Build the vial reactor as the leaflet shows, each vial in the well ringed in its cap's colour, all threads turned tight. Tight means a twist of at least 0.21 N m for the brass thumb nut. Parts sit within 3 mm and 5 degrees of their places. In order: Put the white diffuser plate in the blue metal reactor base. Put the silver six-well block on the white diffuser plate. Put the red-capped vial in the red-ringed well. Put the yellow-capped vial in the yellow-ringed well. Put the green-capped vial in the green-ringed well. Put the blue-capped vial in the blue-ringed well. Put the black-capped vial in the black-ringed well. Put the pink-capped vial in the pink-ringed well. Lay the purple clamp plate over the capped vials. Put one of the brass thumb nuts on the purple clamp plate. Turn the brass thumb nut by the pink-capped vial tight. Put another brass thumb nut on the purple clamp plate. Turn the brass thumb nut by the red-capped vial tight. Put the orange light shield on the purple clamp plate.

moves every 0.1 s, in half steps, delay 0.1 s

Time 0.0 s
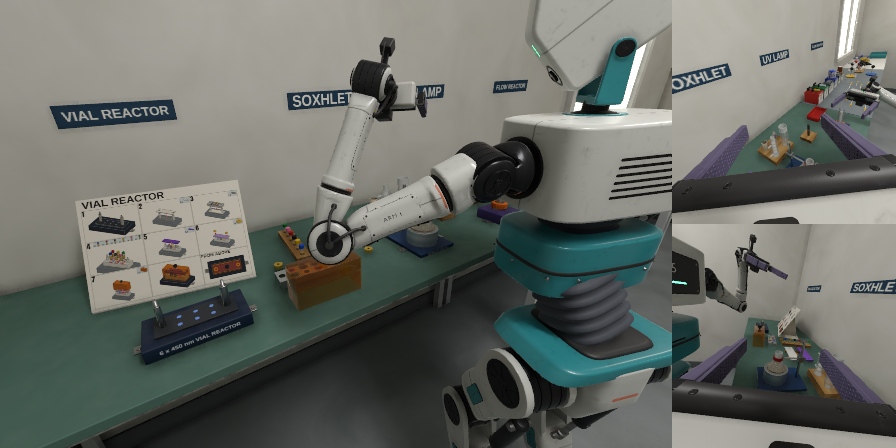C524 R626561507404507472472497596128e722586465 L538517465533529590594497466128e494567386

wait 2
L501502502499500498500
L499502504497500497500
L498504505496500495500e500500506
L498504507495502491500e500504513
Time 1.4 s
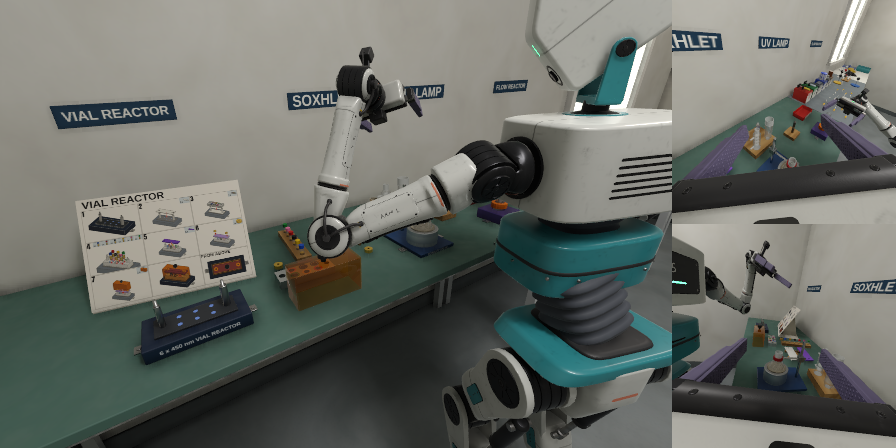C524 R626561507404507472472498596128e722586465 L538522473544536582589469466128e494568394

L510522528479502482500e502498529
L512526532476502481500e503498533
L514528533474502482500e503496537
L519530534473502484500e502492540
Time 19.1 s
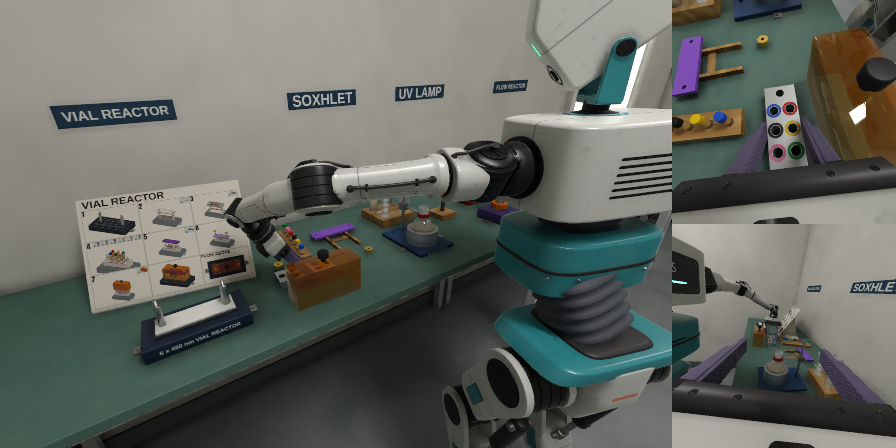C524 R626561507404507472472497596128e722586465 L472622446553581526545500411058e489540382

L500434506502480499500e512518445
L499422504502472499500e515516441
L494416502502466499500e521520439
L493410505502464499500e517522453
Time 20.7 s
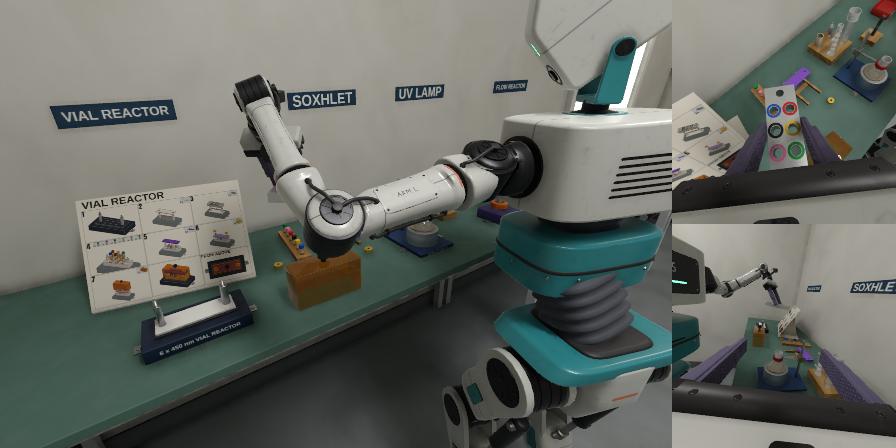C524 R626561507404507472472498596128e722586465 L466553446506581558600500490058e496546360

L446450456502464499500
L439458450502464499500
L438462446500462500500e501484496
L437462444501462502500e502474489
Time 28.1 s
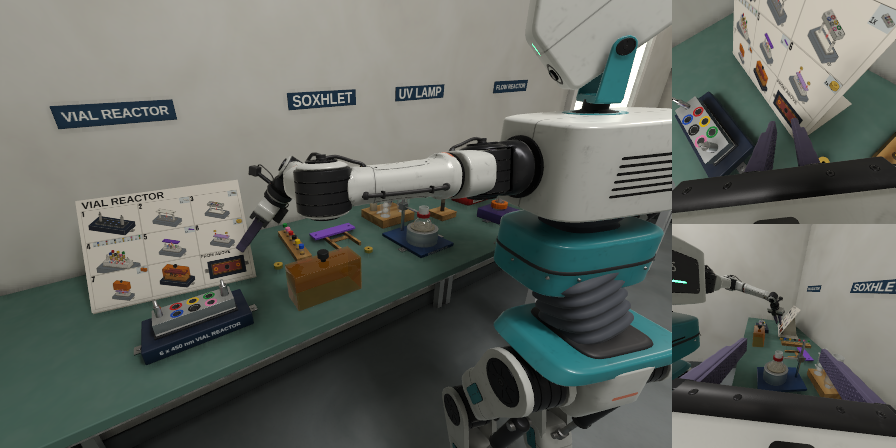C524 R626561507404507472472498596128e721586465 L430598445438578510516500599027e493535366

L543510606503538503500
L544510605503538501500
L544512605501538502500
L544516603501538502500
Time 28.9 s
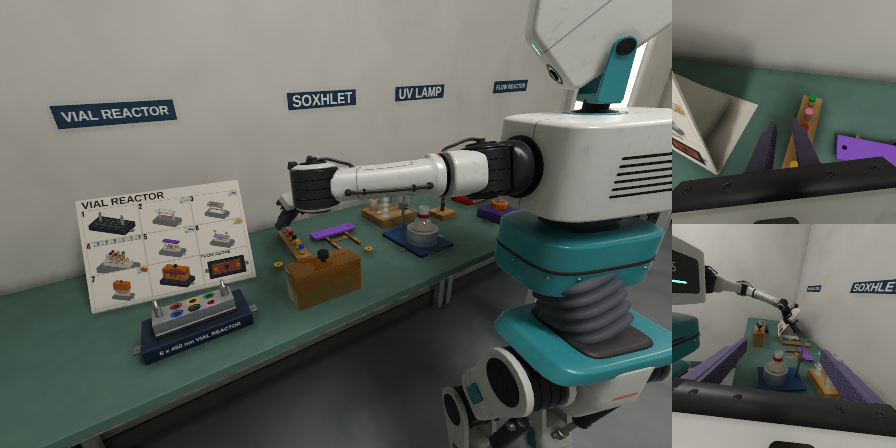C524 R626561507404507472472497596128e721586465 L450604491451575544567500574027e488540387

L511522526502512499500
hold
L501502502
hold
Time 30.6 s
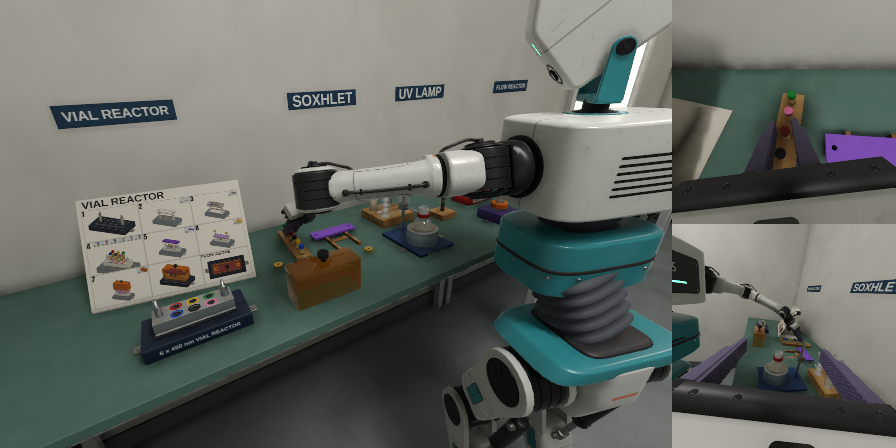C524 R626561507404507472472498596128e721586465 L452614498455575550574500567027e488543393

L500506500
L500502500500500500496
L500500500
L500498500501502502496
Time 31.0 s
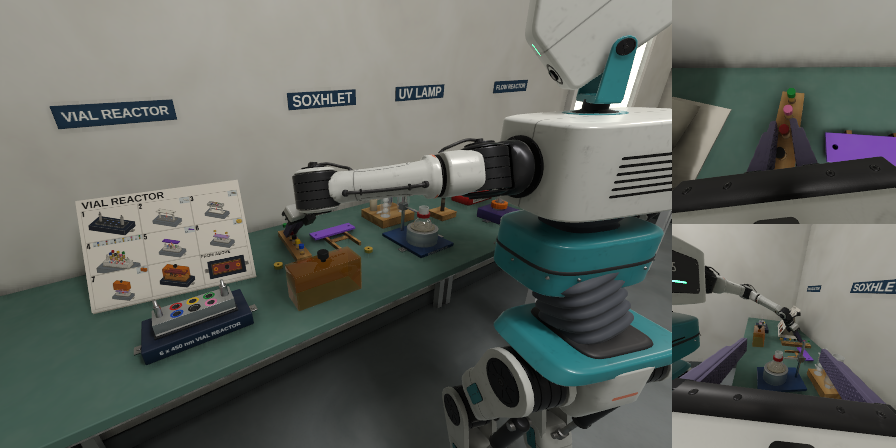C524 R626561507404507472472498596128e721586465 L453615498455575550574500567021e488543393

L500500500501500502496
L500500500500500500500
L501500502499500498496
L500498500500500500500
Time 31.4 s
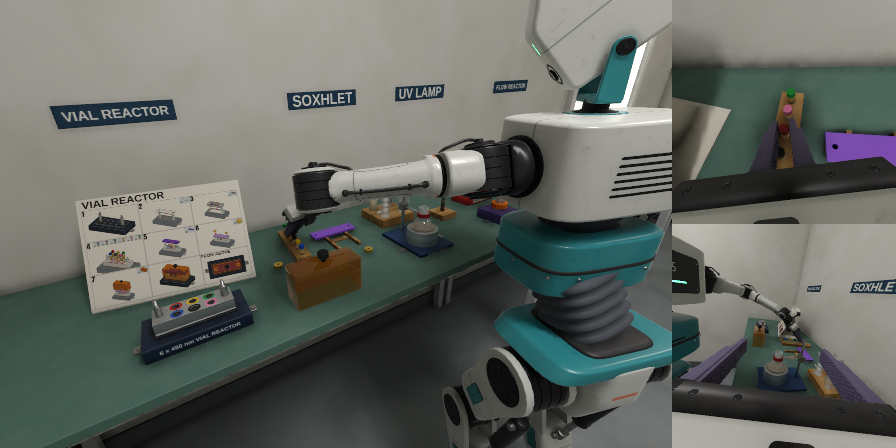C524 R626561507404507472472498596128e721586465 L453615498455574550575500567016e488543393

L500500500500500500496
L499496498
L500476500500500500496
L499454496500496500505
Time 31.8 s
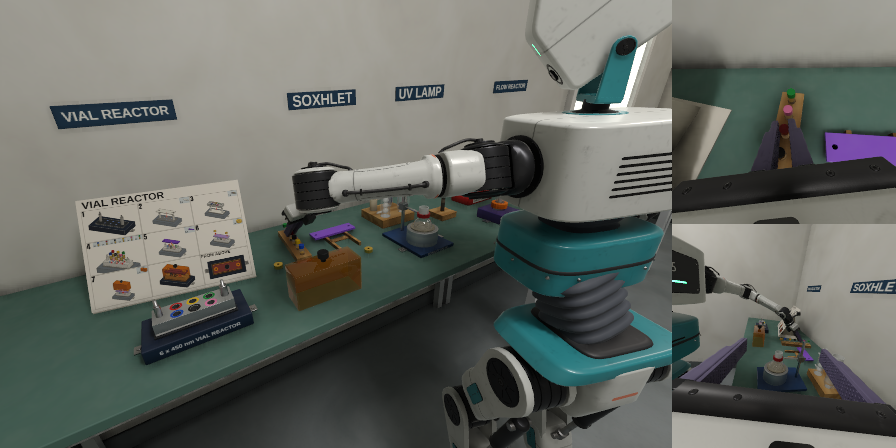C524 R626561507404507472472498596128e721586465 L453614498455574550575500567016e488543393

L488432479500486500500
L476420458500476500500
L465430434500472500500
L457446416500470500500
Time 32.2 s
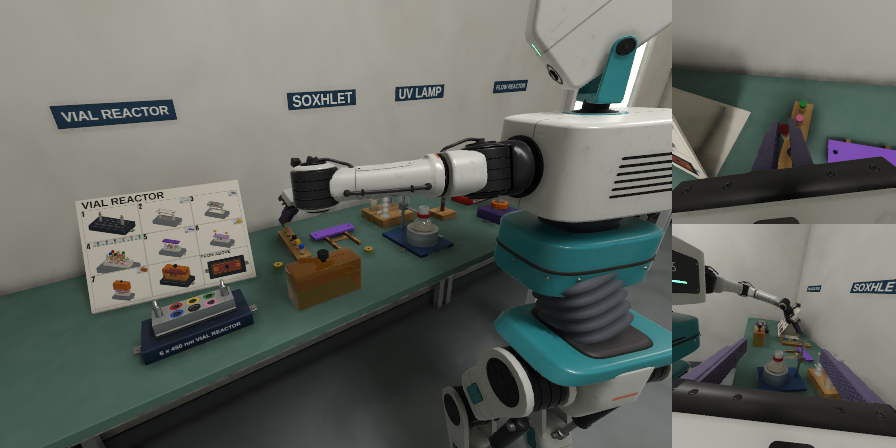C524 R626561507404507472472498596128e721586465 L449599492450574544566500575016e488540389

L451460407500470500500
L450470403500472500500e508490446
L449478399500472500500e511494447
L449486399498470501500e511496449
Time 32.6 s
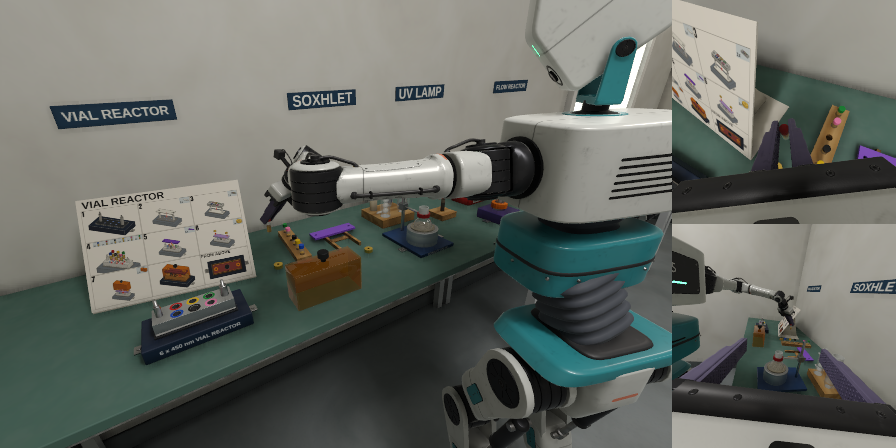C524 R626561507404507472472498596128e721587465 L438591471441574532547500588016e490537377

L449488399500470500500
L451492399500470500500
L450494397498470501500
L450496397498470501500
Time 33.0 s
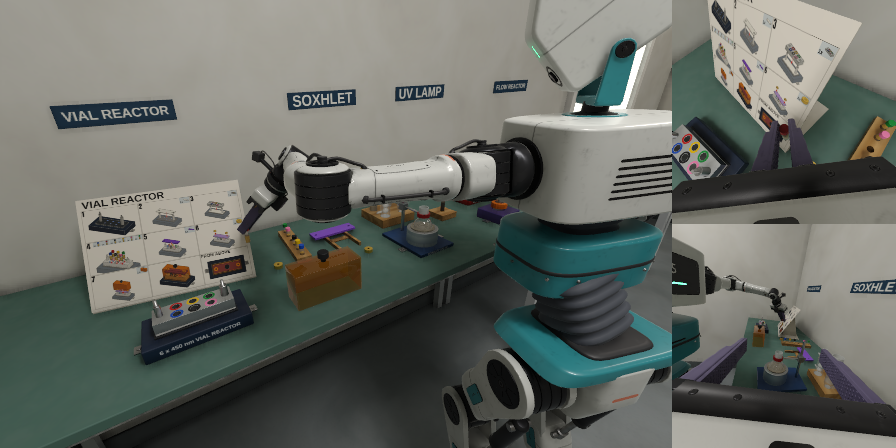C524 R626561507404507472472497596128e721587465 L427588448435574518526499596016e493535365

L451498399500472500500e515498465
L451498399500472500500e514502469
L451500399500470500500
L453504398500470500500
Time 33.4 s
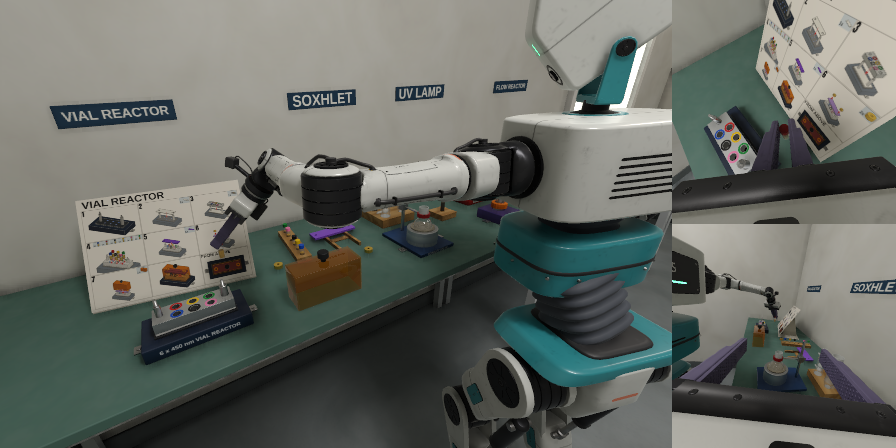C524 R626561507404507472472497596128e721586465 L416588425433574503504500600016e496534358

L453506398500472500500
L453510398498472501500
L455520406498472501500
L461528414500474500500e501506497
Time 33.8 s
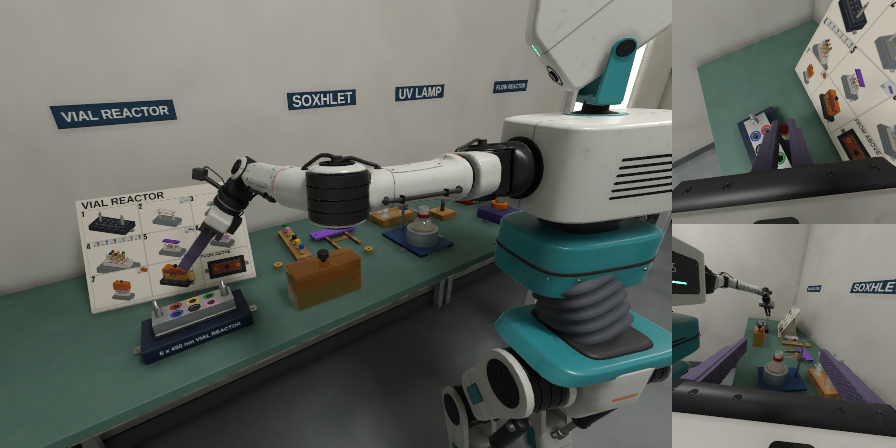C524 R626561507404507472472497596128e721587465 L406590403434574488482500598016e499533354

L474532441500480500500
L487534471500488500500
L497522491498494501500
hold
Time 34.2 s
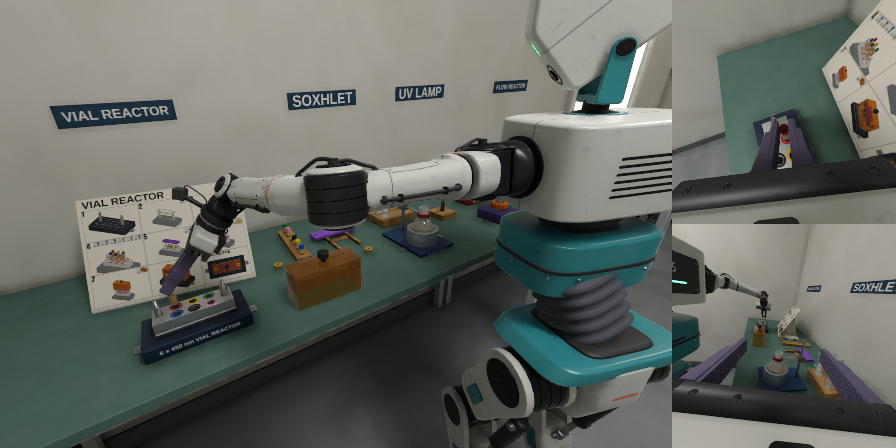C524 R626561507404507472472498596128e721586465 L401597392436575480470500595016e498534355

L501500502500500500500
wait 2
L500500500
hold
L501504502
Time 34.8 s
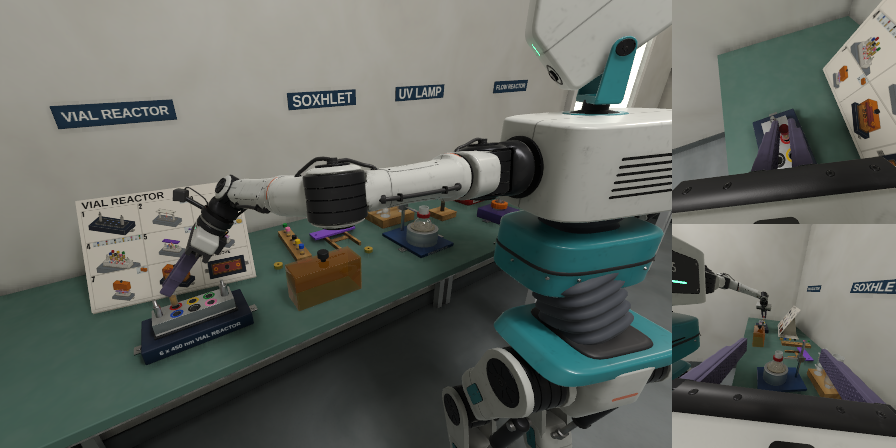C524 R626561507404507472472498596128e721586465 L401597392436574480469500595016e498534355

L501506502
L500508500
L500510500
L500512500
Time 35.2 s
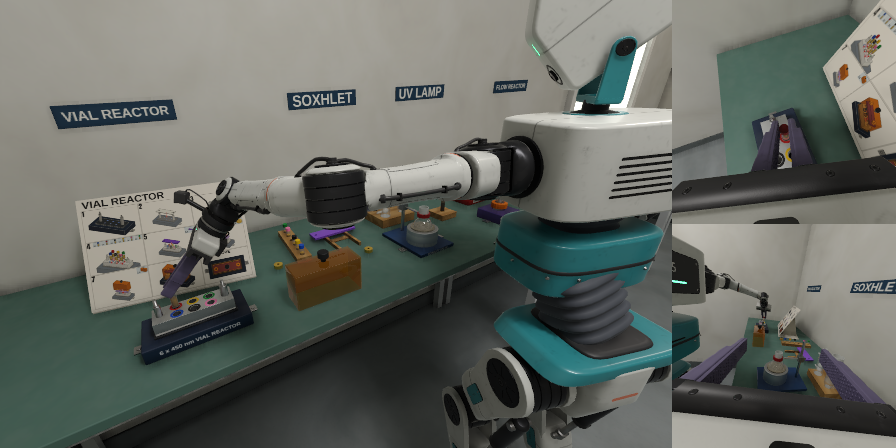C524 R626561507404507472472498596128e721586465 L401599392436574480469500595016e498534355

L500516500
L500522500
L500524500
L500520500
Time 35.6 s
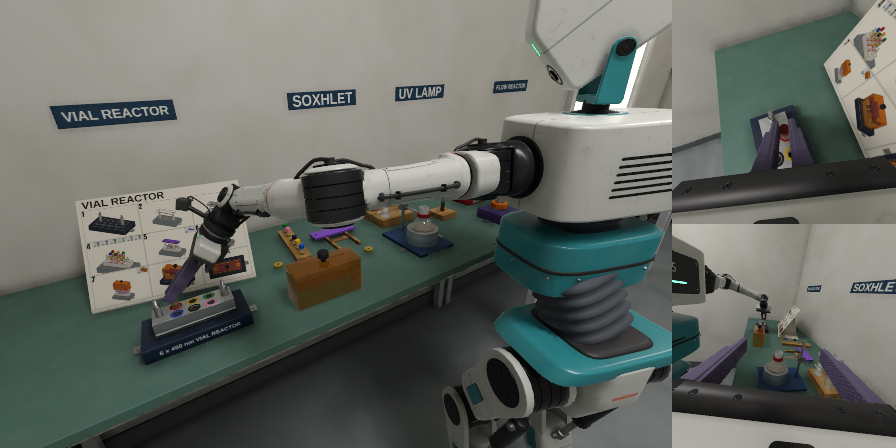C524 R626561507404507472472498596128e721586465 L401603392436574479469500595016e497534356

L500514500
hold
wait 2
L501502502500500500510
L501502502500500500508
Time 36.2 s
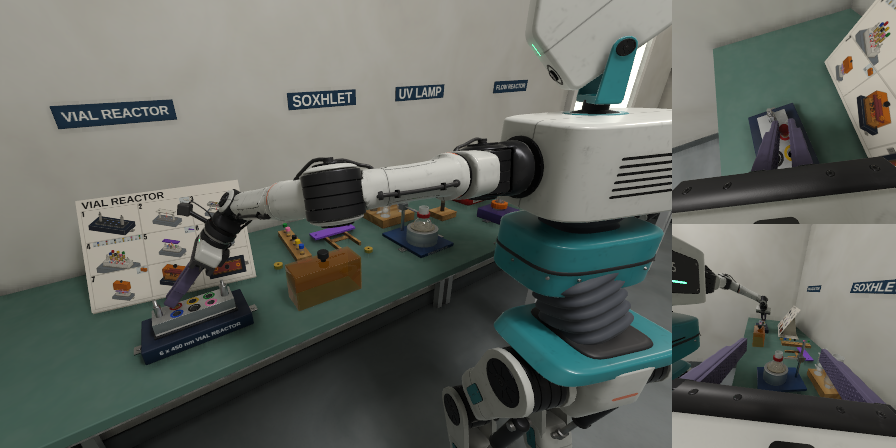C524 R626561507404507472472497596128e721586465 L401605392436574480469500595016e497534357

hold
hold
hold
hold
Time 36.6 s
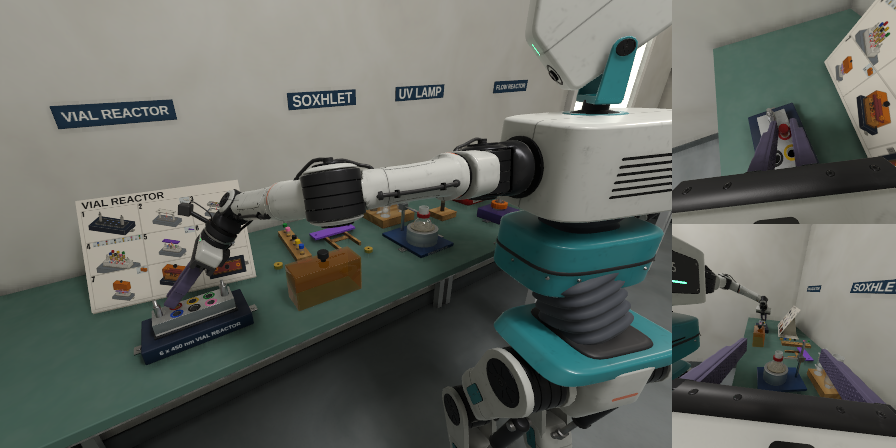C524 R626561507404507472472498596128e721586465 L401605392436574480469500595026e497534357

L500488500
L500468500
L512458517500506500500
L534462552500518500500e510502481
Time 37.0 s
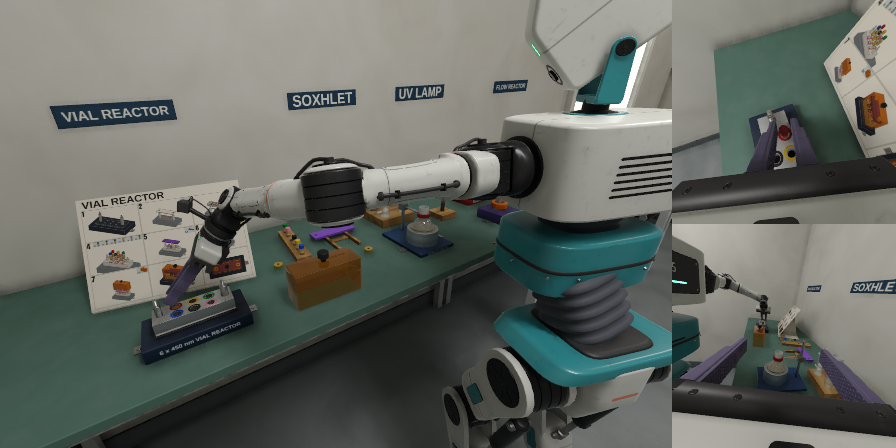C524 R626561507404507472472498596128e721586465 L401602392436574480469500595024e497534356

L549472576500524500503
L555484587500526500500
L558494590500528500500
L560498591500528500500
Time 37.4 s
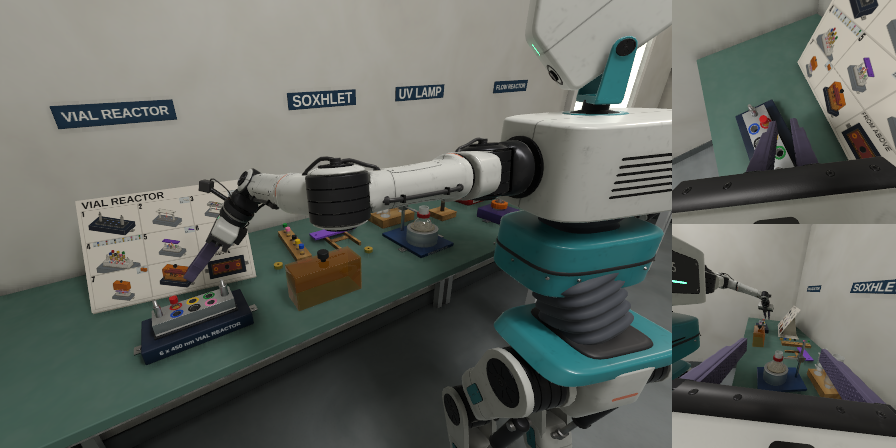C524 R626561507404507472472498596128e721586465 L411596407434574490485500599026e499533353

L560500589499528498500
L558502590499528498500
L559504592502528499500
L560504591502526499500e487510524
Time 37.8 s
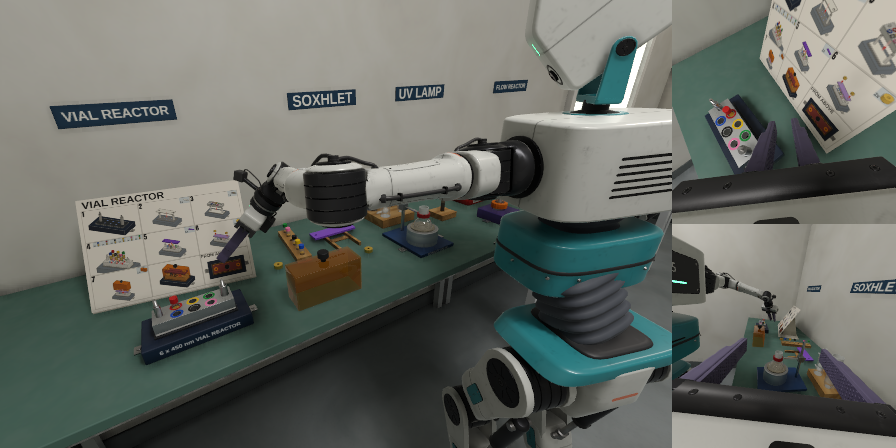C524 R626561507404507472472498596128e721586465 L424595427433574504507500600027e498533356

L560504591500528500500e486512526
L560506591500528500500
L562510588500528500500
L562510588500528500500
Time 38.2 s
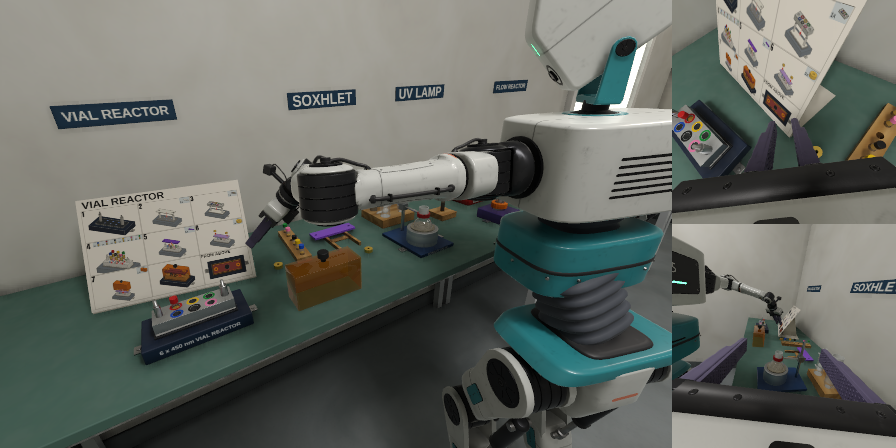C524 R626561507404507472472498596128e721586465 L437596447435574519528500596027e494535362

L560514589499526498500
L560516589501526497500
L558522585502528499500
L556530578500528500500
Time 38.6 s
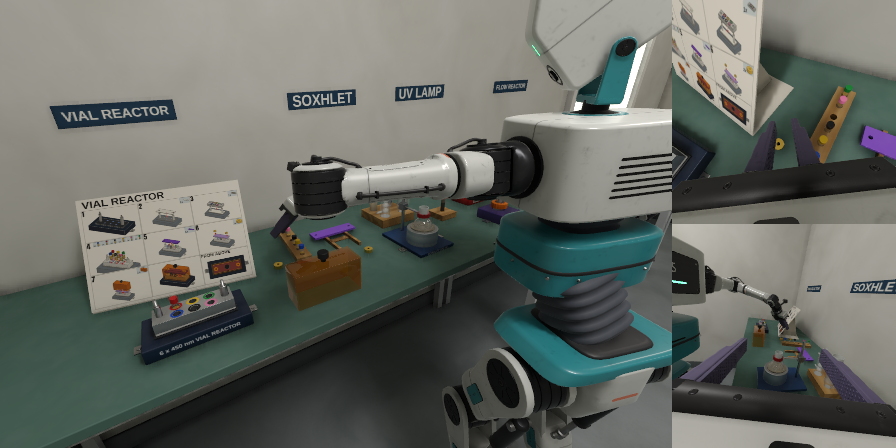C524 R626561507404507472472498596128e721587465 L451599467441574531547500588027e491537372

L543538561500522500500
L524538536500514500500
L511528513500508500500
L503512503502504499500
